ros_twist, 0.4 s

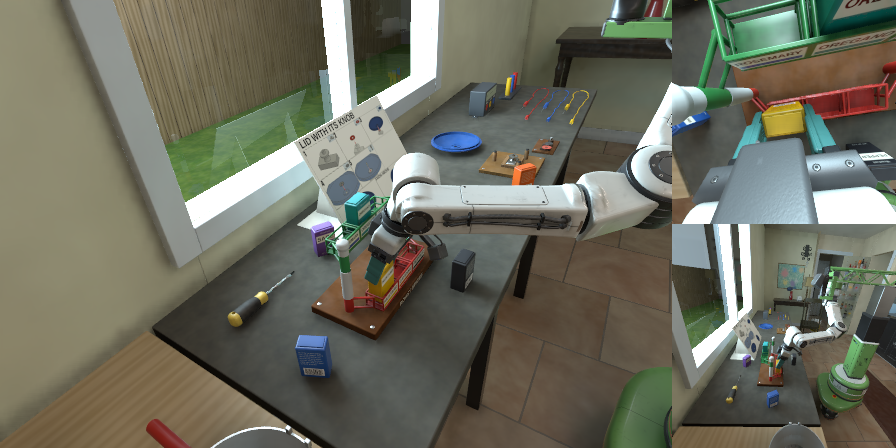R 691 516 107, 33 5 -94, 14 -99 0, 53. Base. Camera 302 997 622, 61 -58 -54, -73 -67 -10

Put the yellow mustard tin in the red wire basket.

twist: {linear: {x: 0.001, y: 0.000, z: -0.025}, angular: {x: 0.00, y: 0.00, z: 0.00}}
gripper: {position: 0.044}
cmd_vel: {linear: {x: 0.000, y: 0.000}, angular: {z: 0.000}}
